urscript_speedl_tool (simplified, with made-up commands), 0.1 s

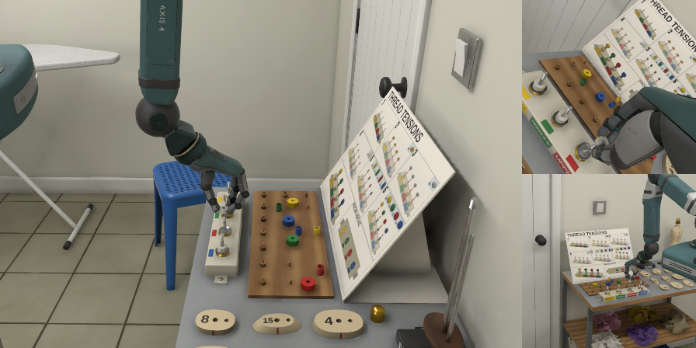R -73 520 857, 0 100 0, 97 0 24, 12, tips 15 31 125, 21 58 126, 5 59 126. Camera 615, 0 46 89, 100 0 0

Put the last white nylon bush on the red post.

speedl(in_tool([-0.003, 0.001, 0.013, 0.00, 0.00, 0.00]), a=5)
rq_move(255)
set_thumb([0.000, 0.000, 0.000])
set_index([0.000, 0.000, 0.000])
set_middle([0.000, 0.000, 0.000])
